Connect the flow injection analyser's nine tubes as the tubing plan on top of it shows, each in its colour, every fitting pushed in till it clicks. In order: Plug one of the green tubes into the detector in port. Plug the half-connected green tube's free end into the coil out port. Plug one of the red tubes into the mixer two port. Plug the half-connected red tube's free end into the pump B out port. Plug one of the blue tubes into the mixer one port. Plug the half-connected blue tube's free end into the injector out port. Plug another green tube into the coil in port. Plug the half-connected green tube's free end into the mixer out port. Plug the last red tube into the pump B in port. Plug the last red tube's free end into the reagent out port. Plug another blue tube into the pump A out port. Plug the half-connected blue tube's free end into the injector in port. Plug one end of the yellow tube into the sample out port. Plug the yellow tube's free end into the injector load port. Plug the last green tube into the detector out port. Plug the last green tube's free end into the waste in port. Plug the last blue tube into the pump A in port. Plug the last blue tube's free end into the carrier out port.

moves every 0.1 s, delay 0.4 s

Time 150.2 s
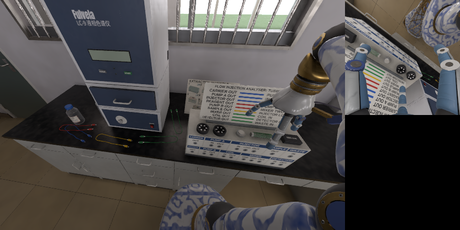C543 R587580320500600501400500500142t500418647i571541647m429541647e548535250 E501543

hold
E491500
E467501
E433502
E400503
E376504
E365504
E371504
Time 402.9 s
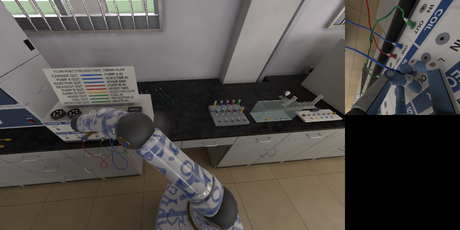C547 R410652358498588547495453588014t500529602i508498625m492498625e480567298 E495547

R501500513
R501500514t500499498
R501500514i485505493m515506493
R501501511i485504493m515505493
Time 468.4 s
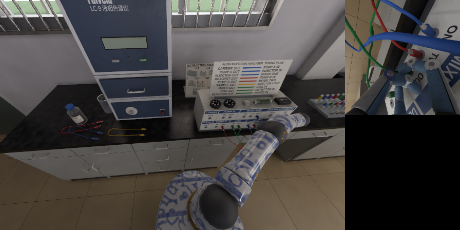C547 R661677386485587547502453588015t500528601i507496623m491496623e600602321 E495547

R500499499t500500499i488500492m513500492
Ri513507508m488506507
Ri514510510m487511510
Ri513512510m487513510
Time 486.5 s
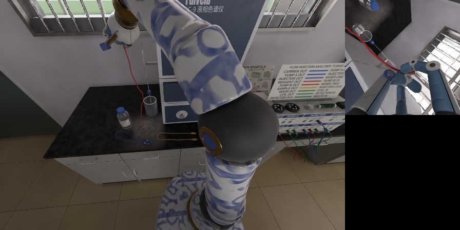C547 R457539380454560566466420550013t500528603i508500628m492500627e525535278 E495547

R550500501493510496500
R550500502493511496500
R550500503494511497500
R550501504495511497500
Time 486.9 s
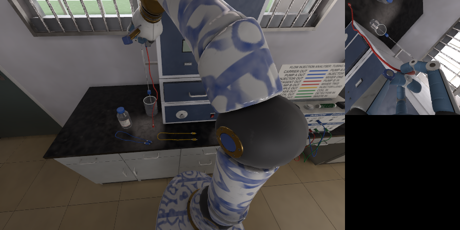C547 R479539381466568565470427561013t500528603i508500628m492500627e531534276 E495547

R550501505497511498500
R550501507499512499500
R549500507500512499500
R549500507501512499500
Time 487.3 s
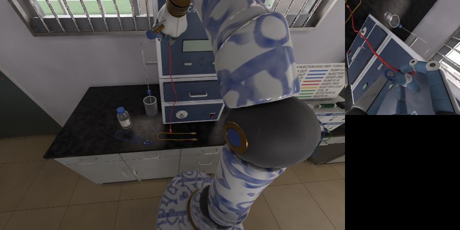C547 R500539382479575563478434571013t500528603i508500628m492500627e533534276 E495547

R549501507501512500500
R550501507501512500500
R549501508501512499500
R549500508501512499500
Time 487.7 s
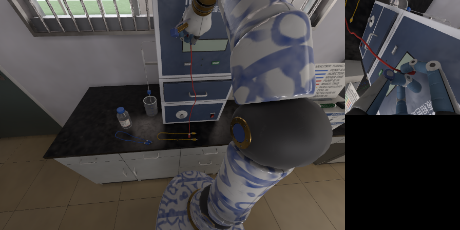C547 R519540384489576564488435575013t500528602i508500628m492500627e536534276 E495547

R549500507501512500500e494502512
R547501507501511500500e493503514
R539500506501509499500
R531500505501508499500
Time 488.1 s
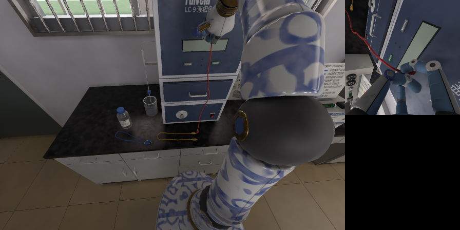C547 R541540388501575566501434575013t500528603i508500628m492500627e537534276 E495547

R517499502
hold
hold
R500500500
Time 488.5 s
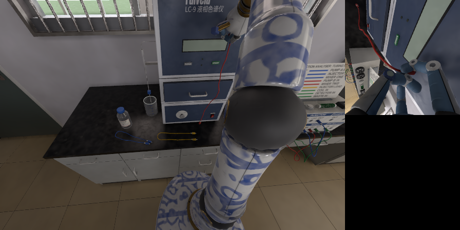C547 R562540391511575566513433573013t500528603i508500628m492500627e535535282 E495547

hold
hold
hold
hold
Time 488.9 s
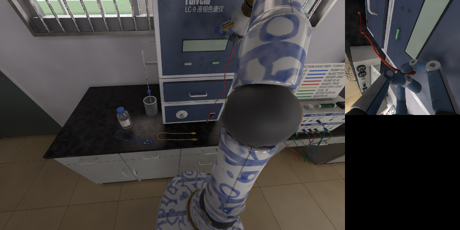C547 R565540391513574566515433573013t500528603i508500628m492500627e535535283 E495547

hold
hold
hold
hold
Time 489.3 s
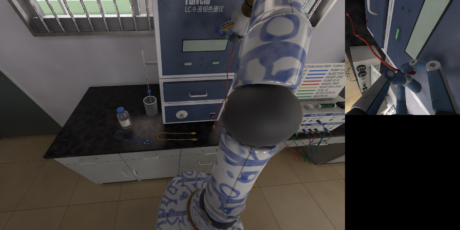C547 R565540391514574566515433573013t500528603i508500628m492500627e535535283 E495547

hold
hold
hold
hold
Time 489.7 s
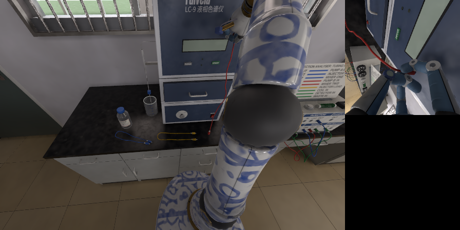C547 R565540391514574566515433573013t500528602i508500628m492500627e535535283 E495547

hold
hold
hold
hold
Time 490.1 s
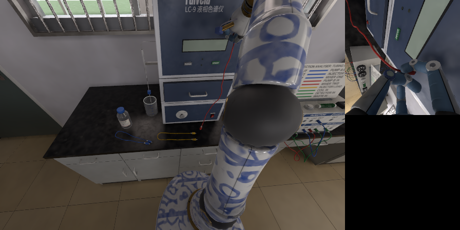C547 R565540391514574566515433573013t500528603i508500628m492500627e535535283 E495547

hold
hold
hold
hold
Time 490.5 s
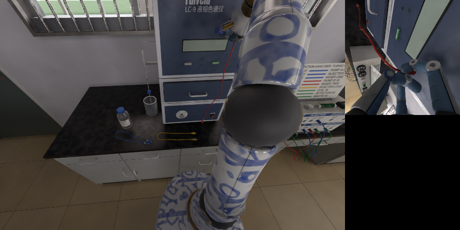C547 R565540391514574566515433573013t500528603i508500628m492500627e535535283 E495547

hold
hold
hold
hold
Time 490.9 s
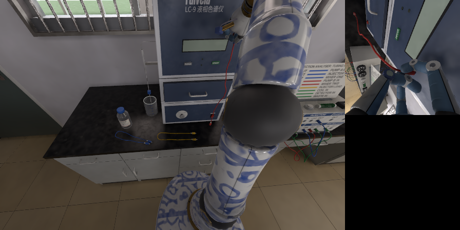C547 R565540391514574566515433573013t500528603i508500628m492500627e535535283 E495547

hold
hold
hold
hold
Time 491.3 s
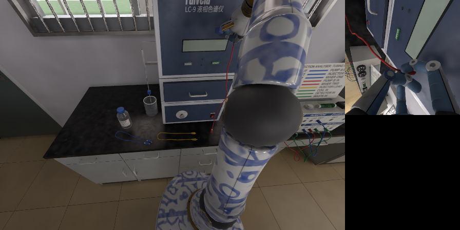C547 R565540391514574566515433573013t500528603i508500628m492500627e535535283 E495547

hold
hold
hold
hold
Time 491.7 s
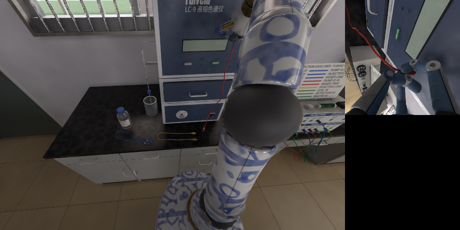C547 R565540391514574566515433573013t500528602i508500628m492500627e535535283 E495547

hold
hold
hold
hold
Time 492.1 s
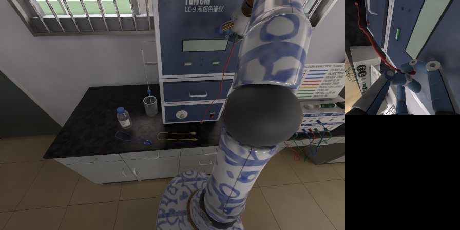C547 R565540391514574566515433573013t500528603i508500628m492500627e535535283 E495547

hold
hold
hold
hold
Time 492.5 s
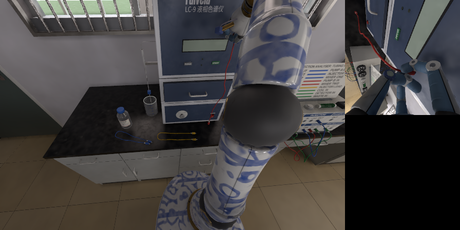C547 R565540391514574566515433573013t500528603i508500628m492500627e535535283 E495547

hold
hold
hold
hold
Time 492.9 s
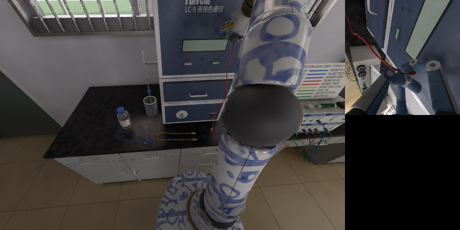C547 R565540391514574566515433573013t500528603i508500628m492500627e535535283 E495547

hold
hold
hold
hold
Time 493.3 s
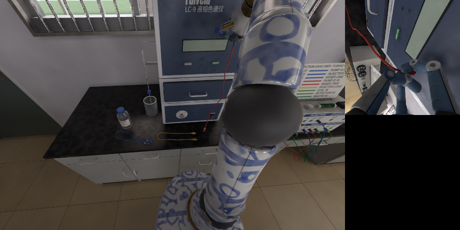C547 R565540391514574566515433573013t500528603i508500628m492500627e535535283 E495547

hold
hold
hold
hold
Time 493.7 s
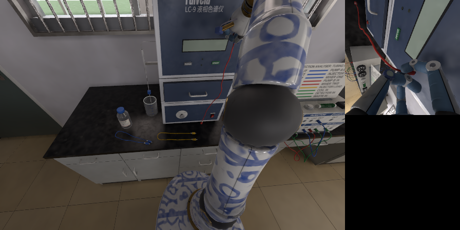C547 R565540391514574566515433573013t500528602i508500628m492500627e535535283 E495547

hold
hold
hold
hold
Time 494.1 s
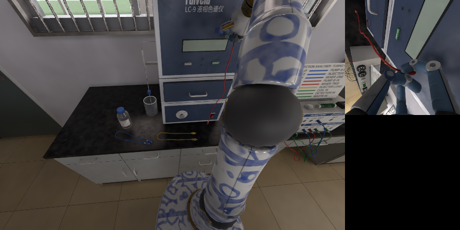C547 R565540391514574566515433573013t500528603i508500628m492500627e535535283 E495547

hold
hold
hold
hold
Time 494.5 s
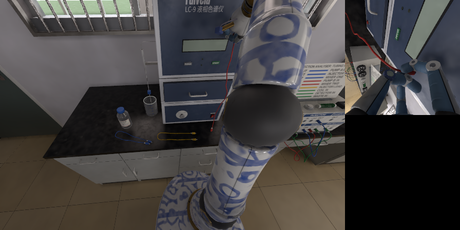C547 R565540391514574566515433573013t500528603i508500628m492500627e535535283 E495547

hold
hold
hold
hold
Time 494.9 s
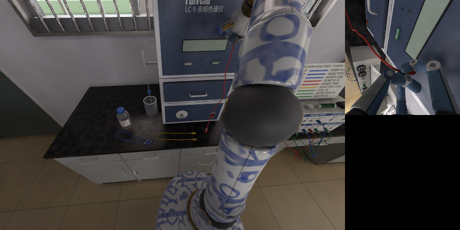C547 R565540391514574566515433573013t500528603i508500628m492500627e535535283 E495547

hold
hold
hold
hold
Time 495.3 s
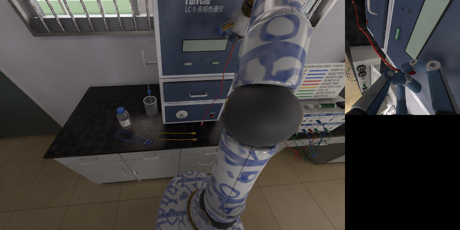C547 R565540391514574566515433573013t500528603i508500628m492500627e535535283 E495547

hold
hold
hold
hold
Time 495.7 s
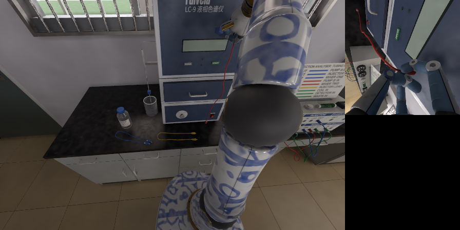C547 R565540391514574566515433573013t500528602i508500628m492500627e535535283 E495547

hold
hold
hold
hold
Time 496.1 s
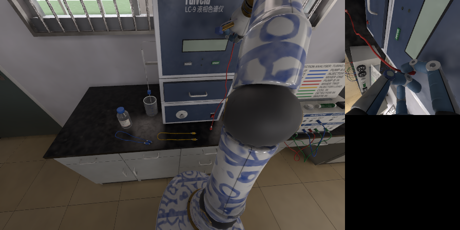C547 R565540391514574566515433573013t500528603i508500628m492500627e535535283 E495547

hold
hold
hold
hold
